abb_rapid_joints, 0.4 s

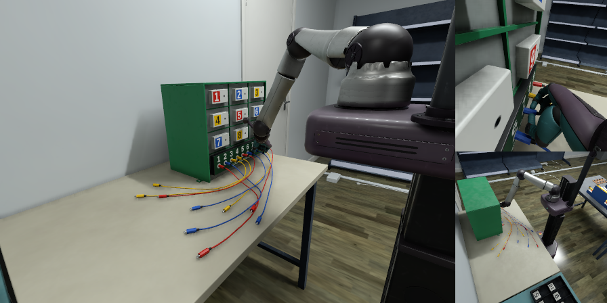R joints 42 77 17 82 45 -40 7, 584 -357 57, 51 -6 -86, -5 -100 4, 2, tips 15 35 106, 18 58 109, 6 45 63, -10 43 56, -22 42 51. Torso joints 866. Base. Camera -9 576 418, 61 -73 -31, -77 -63 -3
MoveAbsJ [41.9,77.4,17.1,82.4,44.8,-39.9,7.1], vmax, fine, tool0;
g_MoveTo 1.7;
Set_thumb [14.9,34.9,105.8];
Set_index [18.2,58.2,108.7];
Set_middle [6.4,45.1,62.5];
Set_ring [-9.8,43.0,56.1];
Set_little [-21.8,41.7,51.1];
Set_torso [865.6];
Set_base [0.0,0.0,0.0];

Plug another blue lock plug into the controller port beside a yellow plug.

MoveAbsJ [41.9,77.5,17.1,82.3,44.8,-39.9,7.1], vmax, fine, tool0;
g_MoveTo 16.0;
Set_thumb [17.2,23.2,107.7];
Set_index [17.1,67.2,107.4];
Set_middle [6.4,42.8,70.0];
Set_ring [-9.8,41.8,60.4];
Set_little [-21.8,40.7,54.1];
